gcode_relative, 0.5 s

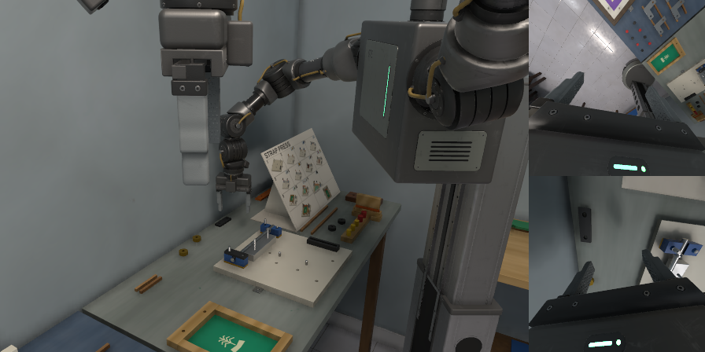R 445 -439 91, -1 0 -100, -98 20 1, 85. L 427 477 586, 0 0 -100, 0 -100 0, 110. Base. Camera 381 856 703, -3 -93 -36, -100 2 2

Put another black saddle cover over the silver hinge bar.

T1 G91 G1 X7.5 Y-42.6 Z-37.7 A0.1 B-0.3 C-18.3 S85.3
